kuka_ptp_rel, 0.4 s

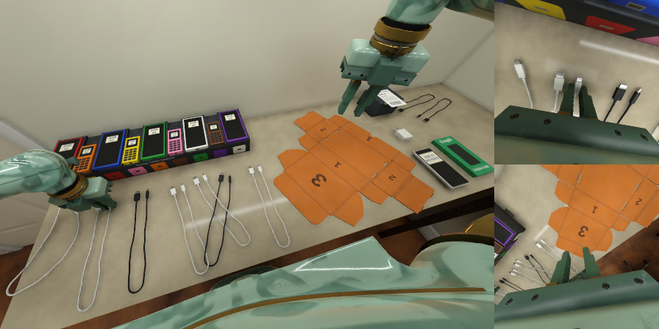R joints 134 71 -103 121 -115 124 -143, 407 -329 1032, 0 0 -100, -50 -87 0, 24. L joints 103 61 -118 105 103 -74 65, 469 342 772, 1 0 -100, -1 -100 0, 11. Torso joints 245. Base. Camera 174 -21 1267, 54 -16 -83, -28 -96 0

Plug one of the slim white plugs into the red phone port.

R: PTP_REL {A1 0.06, A2 0.17, A3 0.00, A4 0.13, A5 -0.03, A6 0.04, A7 -0.05}
L: PTP_REL {A1 7.58, A2 2.13, A3 -0.99, A4 3.90, A5 5.57, A6 -6.25, A7 2.09}
L: GRIP(5.6)
